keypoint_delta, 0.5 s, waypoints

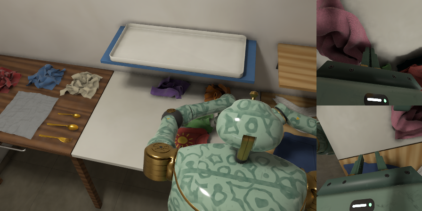R 411 1096 741, -16 99 5, 25 -1 97, 34. L 292 1202 899, 7 100 3, -85 8 -52, 3. Base. Camera 1217, -3 74 67, 100 4 0

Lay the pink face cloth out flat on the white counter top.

R500500501 L501502501505499504498499499 B500500500
